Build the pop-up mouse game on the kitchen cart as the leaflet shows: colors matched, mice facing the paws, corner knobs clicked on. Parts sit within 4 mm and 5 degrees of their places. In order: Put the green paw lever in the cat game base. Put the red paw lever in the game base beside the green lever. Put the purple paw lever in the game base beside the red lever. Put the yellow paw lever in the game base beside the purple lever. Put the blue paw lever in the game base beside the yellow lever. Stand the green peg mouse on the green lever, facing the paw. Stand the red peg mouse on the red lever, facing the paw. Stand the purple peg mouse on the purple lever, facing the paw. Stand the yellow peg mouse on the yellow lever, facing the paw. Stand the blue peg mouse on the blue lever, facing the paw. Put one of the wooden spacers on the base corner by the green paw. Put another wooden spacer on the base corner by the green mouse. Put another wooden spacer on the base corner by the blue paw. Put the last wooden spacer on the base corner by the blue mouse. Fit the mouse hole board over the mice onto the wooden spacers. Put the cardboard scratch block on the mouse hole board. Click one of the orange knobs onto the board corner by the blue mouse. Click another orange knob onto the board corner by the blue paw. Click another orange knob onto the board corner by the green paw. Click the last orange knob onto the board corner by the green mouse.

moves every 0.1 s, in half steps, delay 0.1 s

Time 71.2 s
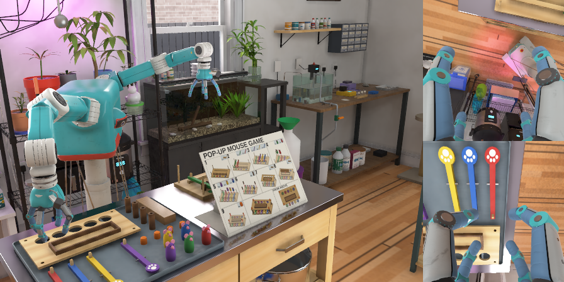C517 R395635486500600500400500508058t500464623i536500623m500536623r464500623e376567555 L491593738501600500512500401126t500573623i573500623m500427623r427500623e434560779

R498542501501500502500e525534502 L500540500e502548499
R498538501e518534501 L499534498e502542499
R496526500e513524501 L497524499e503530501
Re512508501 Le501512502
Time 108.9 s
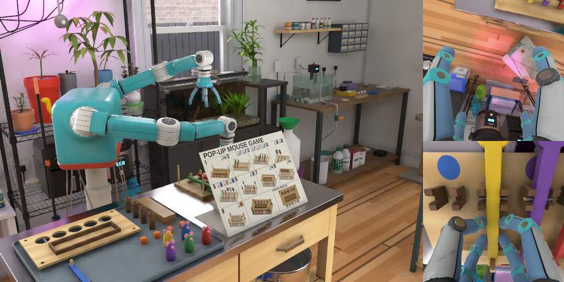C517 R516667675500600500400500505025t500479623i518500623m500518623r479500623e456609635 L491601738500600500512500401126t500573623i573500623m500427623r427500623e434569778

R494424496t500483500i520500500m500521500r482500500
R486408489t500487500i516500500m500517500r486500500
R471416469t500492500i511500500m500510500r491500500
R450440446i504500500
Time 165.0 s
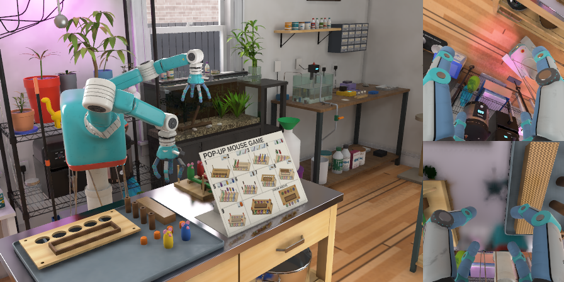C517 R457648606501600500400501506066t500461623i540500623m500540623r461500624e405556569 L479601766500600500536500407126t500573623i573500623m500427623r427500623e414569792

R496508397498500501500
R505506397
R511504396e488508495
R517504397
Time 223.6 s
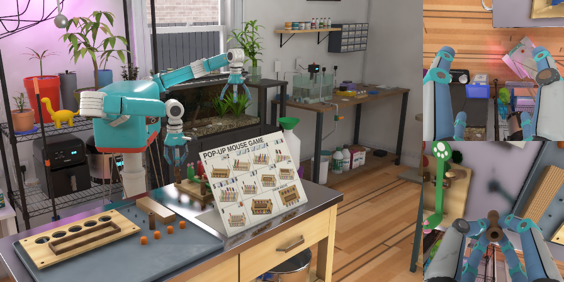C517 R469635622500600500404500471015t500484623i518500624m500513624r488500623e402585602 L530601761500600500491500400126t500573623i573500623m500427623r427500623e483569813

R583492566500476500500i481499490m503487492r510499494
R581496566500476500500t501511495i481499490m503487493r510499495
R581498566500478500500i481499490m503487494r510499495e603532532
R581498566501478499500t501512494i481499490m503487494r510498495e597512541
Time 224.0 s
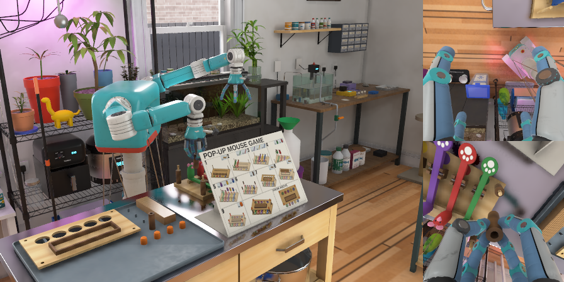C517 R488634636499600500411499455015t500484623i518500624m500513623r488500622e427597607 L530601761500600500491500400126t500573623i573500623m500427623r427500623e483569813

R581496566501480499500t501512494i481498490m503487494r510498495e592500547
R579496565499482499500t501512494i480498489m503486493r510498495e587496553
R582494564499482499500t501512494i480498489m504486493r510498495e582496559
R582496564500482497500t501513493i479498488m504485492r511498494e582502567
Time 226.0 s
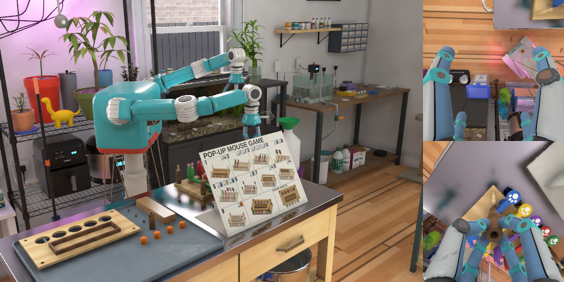C517 R546633677500600500426500433015t500485623i517500623m500513623r488500623e478593659 L534601760500600500491500400126t500573623i573500623m500427623r427500623e488570812

Rt501515492i477497487m505483491r513497493
Rt501515492i477497487m505483491r513497493
Rt501515492i477497487m505483491r513497493
Rt501515492i477497486m505483491r513497493
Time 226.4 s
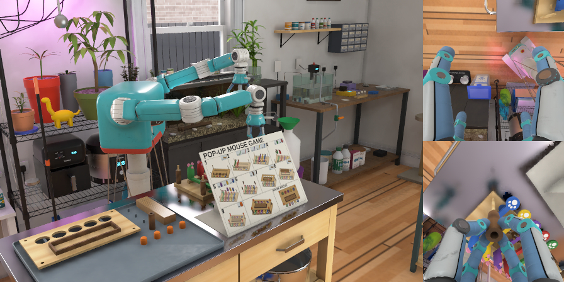C517 R547633677500600500426500433015t500485623i517500623m500513623r488500623e479593659 L535601760501600500491500400126t500573623i573500623m500427623r427500623e489570812

Rt501515492i476497486m505483491r513497493
Rt501515492i476497486m506483491r512497493
Rt501515492i476497486m506483491r512497493
Rt501515492i476497486m506484491r512497493
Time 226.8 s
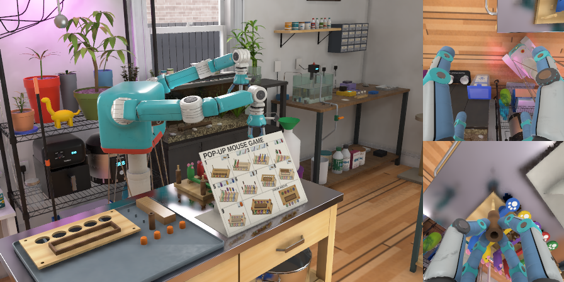C517 R548633677500600500425500433015t500485623i517500623m500513623r488500622e479593659 L536601760500600500491500400126t500573623i573500623m500427623r427500623e489570811

Rt501515492i476497486m506484491r512497493
R500500500t501515492i476497486m506484491r512497494
R497510500t501515492i476497486m506484491r512497494
R497524500t501515492i476497486m506484491r512497494
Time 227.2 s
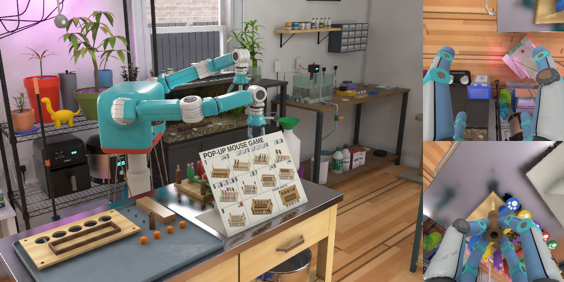C517 R548634677500600500425500433015t500485623i517500623m500513623r488500622e479593659 L536601760500600500491500400126t500573623i573500623m500427623r427500623e489570811

R499520501t501515492i476497486m506484491r512497494
R500506500t501515492i476497486m506484491r512497494
R497498500t501515492i476497486m506484491r512497494
Rt501515492i476497486m506484492r512497494
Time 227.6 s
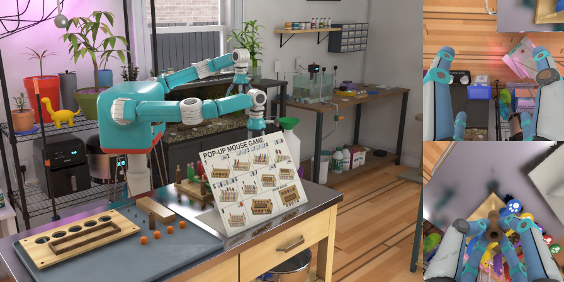C517 R548638677500600500425500433015t500485623i517500623m500513623r488500623e479595658 L536601760500600500491500400126t500573623i573500623m500427623r427500623e489570811

Rt501515492i476497486m506484492r512497494
Rt501515492i476497486m506484492r512496494
R493500502500500494500t501515492i476497486m506484491r511496494
R485504502499500489500t501515492i476497486m506484491r511496494
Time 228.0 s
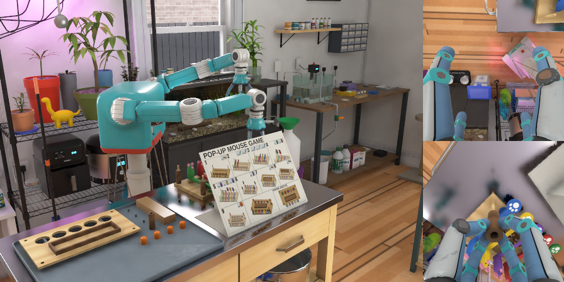C517 R548638677500600500425500433015t500485623i517500623m500513624r488500623e478596656 L536601760500600500491500400126t500573623i573500623m500427623r427500623e489570811

R484506500499500492500t501515492i476497486m506484491r511496494
R493506499t501515492i476497486m506484492r511496494
R499506501t501515492i476497486m506484492r511496494
R499508501t501515492i476497486m506484492r511496494
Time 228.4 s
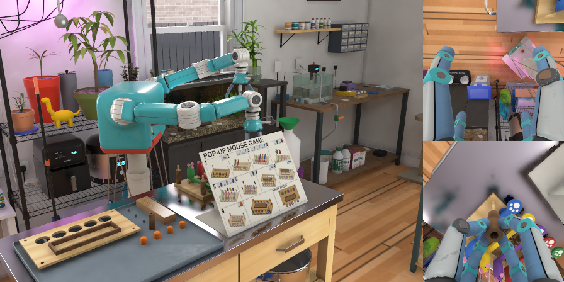C517 R546640677505600499426503433015t500485623i517500623m500513624r488500623e477598652 L536601760500600500491500400126t500573623i573500623m500427623r427500623e489570811

R497506500t501515492i476497486m506484491r511496494
R497506500t501515492i476497486m506484491r511496494
Rt501515492i476496486m506484491r511496494
Rt501515492i476496486m506484491r511496494
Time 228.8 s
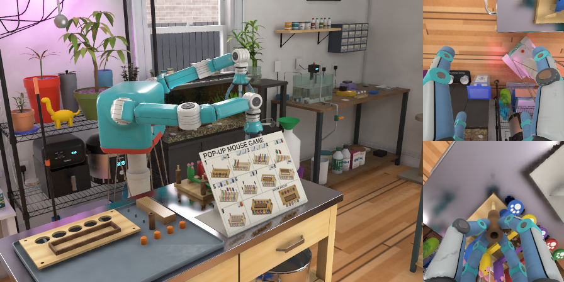C517 R546642677505600499426503433015t500485623i517500623m500513623r488500623e477599651 L536601760500600500491500400126t500573623i573500623m500427623r427500623e489570811

Rt501515492i476496486m506485492r511496494
Rt501515492i476496486m506485492r511496494
R497498500t501515492i476496486m506485492r511496494
R497512500t501515492i476496486m506485492r511496495
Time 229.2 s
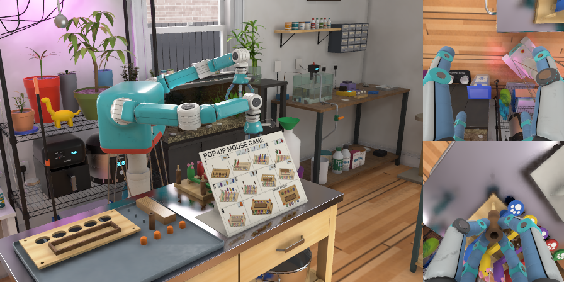C517 R546642677505600499426503433015t500485623i517500623m500513623r488500623e477599651 L536601760500600500491500400126t500573623i573500623m500427623r427500623e489570812

R497528500t501515492i476496486m506485492r511496495
R497542500t501515492i476496486m506485492r511496494
R497550500t501515492i476496486m506485492r511496494
R499550501t501515492i476496486m506485492r511496494
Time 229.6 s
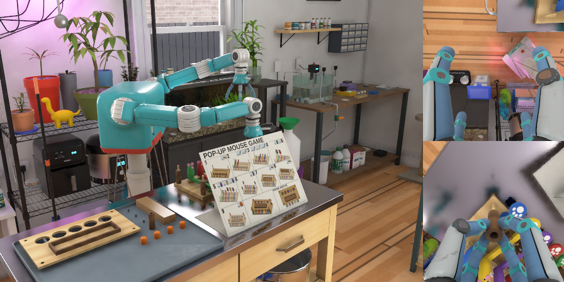C517 R546650677505600499426503433015t500485623i517500623m500513623r488500623e476603651 L536601760500600500491500400126t500573623i573500623m500427623r427500623e489570812

R496546502t501515492i476496486m506485492r511496494
R496534502t501515492i476496486m506485492r511496494
R496524502t501515492i476496485m506485492r511495494
R496514502t501515492i476496486m506485492r510495495
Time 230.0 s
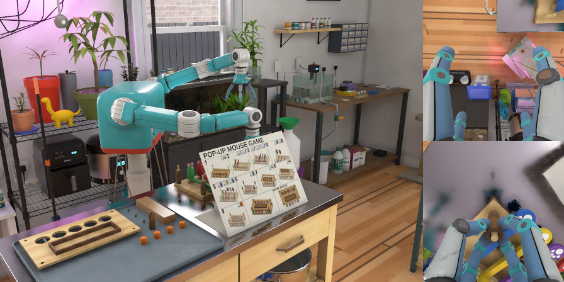C517 R547659677505600499425503433015t500485623i517500623m500513623r488500623e476608651 L536601760500600500491500400126t500573623i573500623m500427623r427500623e489570812

R496508502t501515492i476496486m506485492r510495495
Rt501515492i476496486m506485492r510495495
Rt501515492i476496485m506485492r510495494
Rt501515492i476496485m506485492r510495494
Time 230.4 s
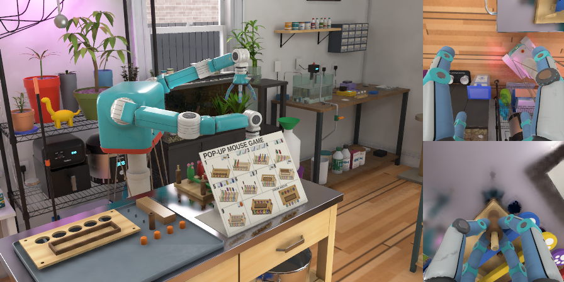C517 R547661677505600499425503433015t500485623i517500623m500513623r488500623e476608651 L536601760500600500491500400126t500573623i573500623m500427623r427500623e489570812

Rt501515492i476496485m506485492r510495494
Rt501512494i480498489m503488494r508497496
R499496501t500505498i492498497m502495498r503498499
Rt500499500i501500500m500501500r499500500
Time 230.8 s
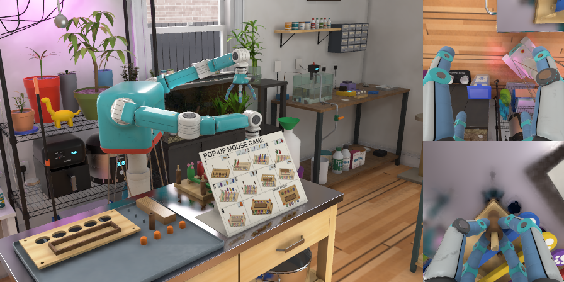C517 R547661677505600499425503433015t500485623i517500623m500513623r488500622e476608652 L536601760500600500491500400126t500573623i573500623m500427623r427500623e489570812

Rt500498500i502500500m500502500r498500500
R499494499t500497500i503500500m500503500r497500500
R499470499t500496500i503500500m500504500r496500500
R496440496t500489499i510500499m500513499r488500500
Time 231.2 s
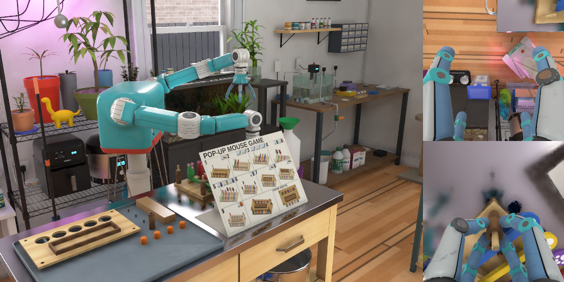C517 R547660677505600499426503433021t500482624i521500624m500516624r485500623e476607652 L536601760500600500491500400126t500573623i573500623m500427623r427500623e489570812

R475428480500502500500t500485499i514500499m500518499r482500500
R448432462500506500500t500488500i511500500
R427452446500510500500m500509500
R417476437501512501500t500498500i502500500
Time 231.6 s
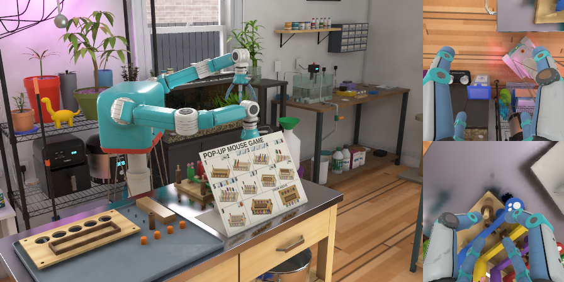C517 R539646671506600499424504436051t500467623i532500623m500532623r469500623e470602638 L536601760500600500491500400126t500573623i573500623m500427623r427500623e489570812

R412490436501514501500
R412494436501518501500
R414496435503520503500
R412498433503520503500
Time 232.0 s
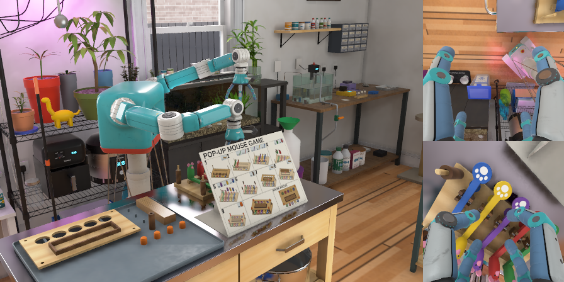C517 R520645657505600499416504445053t500466623i533500623m500533623r467500623e454601619 L536601760500600500491500400126t500573623i573500623m500427623r427500623e489570811

R411498435501520501500
R412498436500522503500
R412496436500522503500
R412496433500522503500
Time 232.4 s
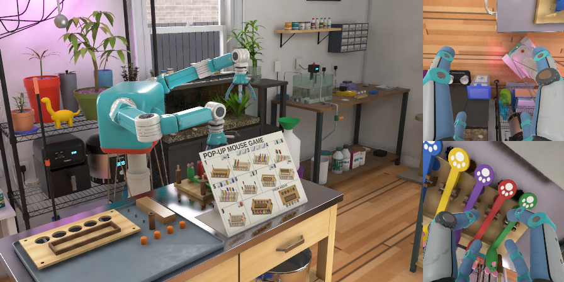C517 R501645643504600499409503460053t500466623i533500623m500533623r467500623e433597607 L536601760500600500491500400126t500573623i573500623m500427623r427500623e489570811

R412498433503522503500
R414498434503522503500
R412498436500522503500
R412498436500522503500
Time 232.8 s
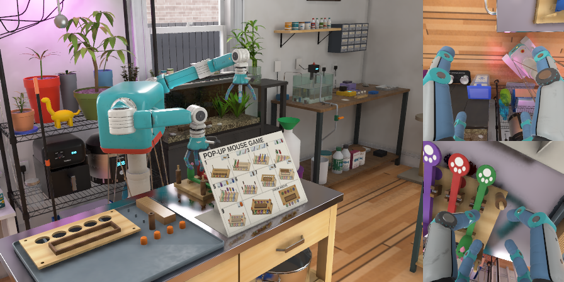C517 R482645628502600500403502476053t500466623i533500623m500533623r467500623e411585602 L536601760500600500491500400126t500573623i573500623m500427623r427500623e489570811

R414504435501522501500
R414512434501520501500
R421520430500518503500
R433524422500518503500
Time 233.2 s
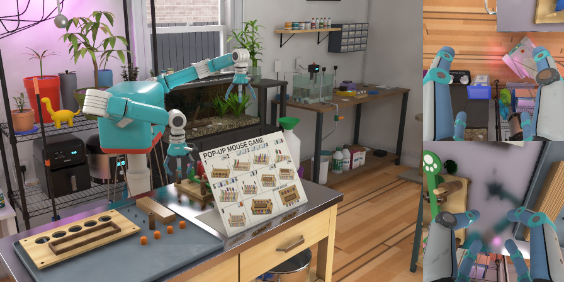C517 R463647614501600500400501492053t500466623i533500623m500533623r467500623e394569607 L536601760500600500491500400126t500573623i573500623m500427623r427500623e489570811

R449522410500516503500
R463516400499514501500
R472510395500510500500
R478506395500506500500
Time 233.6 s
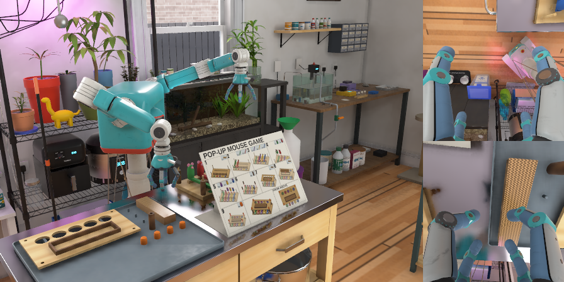C517 R453652593500600500400500503053t500466623i533500623m500533623r467500623e391566609 L536601760500600500491500400126t500573623i573500623m500427623r427500623e489570811

R481506395
R479508396
R483516413499500501500
R488522436
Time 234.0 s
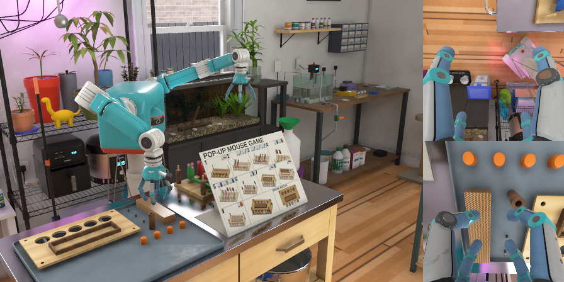C517 R449654570500600501400500505053t500466623i533500623m500533623r467500623e395572606 L536601760500600500491500400126t500573623i573500623m500427623r427500623e489570812

R494514465
R496502489
hold
hold
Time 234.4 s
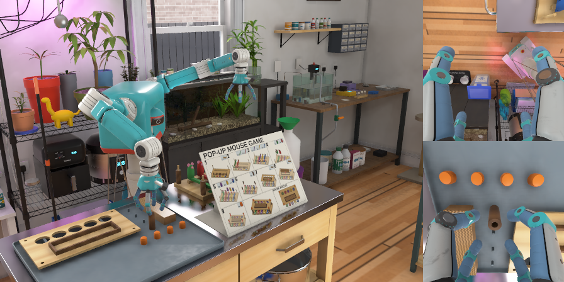C517 R448657564500600500400500505053t500466623i533500623m500533623r467500623e396575605 L536601760500600500491500400126t500573623i573500623m500427623r427500623e489570812

R499506501t500503500i497500500m500497500r503500500
R497514500t500505500i495500500m500495500r504500500
R497516500i495500500r504500500
R497514500t500505500i495500500m500495500r504500500
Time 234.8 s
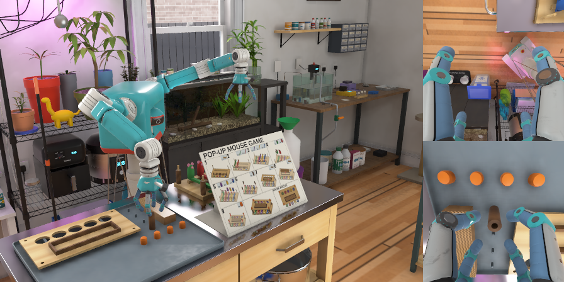C517 R448659564500600500400500505047t500470623i531500623m500530623r469500623e396576604 L536601760500600500491500400126t500573623i573500623m500427623r427500623e489570812

R497514500t500505500i495500500m500495500r504500500
R499514501t500505500i495500500m500495500r504500500
R499516501t500505500i495500500m500495500r504500500
R499514501t500505500i495500500m500495500r504500500
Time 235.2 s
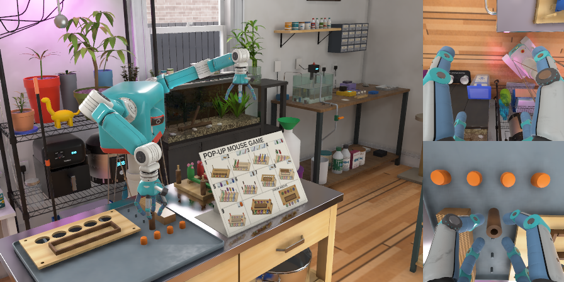C517 R448663564500600500400500505036t500476623i525500623m500525623r474500623e397577604 L536601760500600500491500400126t500573623i573500623m500427623r427500623e489570812

R499506499t500504500i495500500m500495500r504500500
R499500499t500505500i495500500m500495500r504500500
Rt500505500i495500500m500495500r504500500
Rt500505500i495500500m500495500r504500500
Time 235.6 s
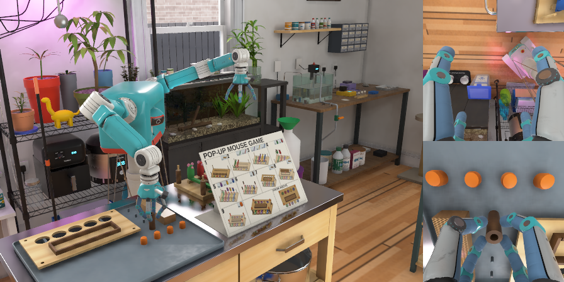C517 R448664564500600500400500505025t500481623i520500623m500519623r478500623e397578604 L536601760500600500491500400126t500573623i573500623m500427623r427500623e489570811

Rt500505500i495500500m500495500r504500500
Rt500503500i494500500m500497500r504500500
Rt500499500i499500500m500500499r504500501
Ri500500499m500500499r504500500
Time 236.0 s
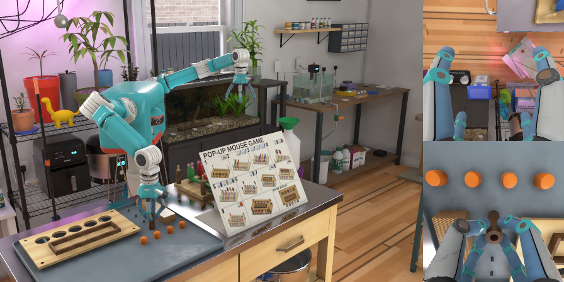C517 R448664564500600500400500505019t500485624i516500624m500517624r482500623e397578604 L536601760500600500491500400126t500573623i573500623m500427623r427500623e489570812

Rt500501499i498500499m500498499r501500500
R499496501t500508497i489500495m500490496r507500496
R499492501t500512495i483500492m500484493r513500493
R500482500i484500492r514500493
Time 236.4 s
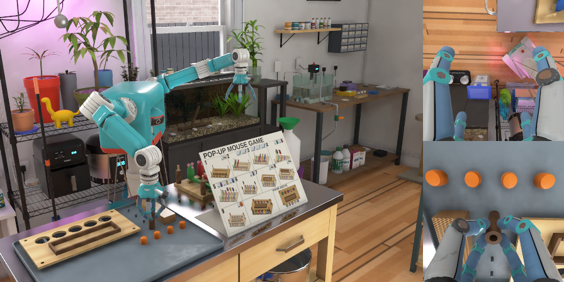C517 R448664564500600500400500505017t500485623i514500623m500516623r484500623e397578604 L536601760500600500491500400126t500573623i573500623m500427623r427500623e489570812

R500462503m500485493
R499442513t500510495i485500492r513500493
R501434541500498500500i484500492m500485492
R506440572500494500500m500484492r514500493
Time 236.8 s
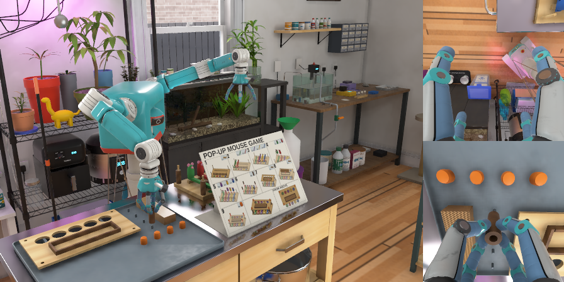C517 R448655566500600500400500505016t500486623i514500623m500515623r485500622e394571606 L536601760500600500491500400126t500573623i573500623m500427623r427500623e489570811

R507458592500490500500t500511495
R508474600501486499500t500511494i484500491e471468520
R511480603501486499500
R518480601501484499500i483500490m500483491r514500492
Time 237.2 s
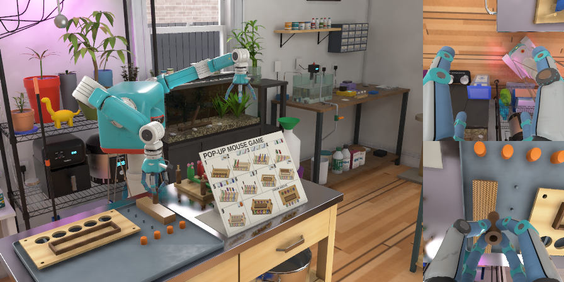C517 R450647587500600500400500496015t500486623i514500623m500515623r485500622e388563611 L536601760500600500491500400126t500573623i573500623m500427623r427500623e489570811

R529472597501482501500t500512494i482500490m500482490r515500492
R538464590501482501500
R545460585500482500500
R549460583501480499500m499482490
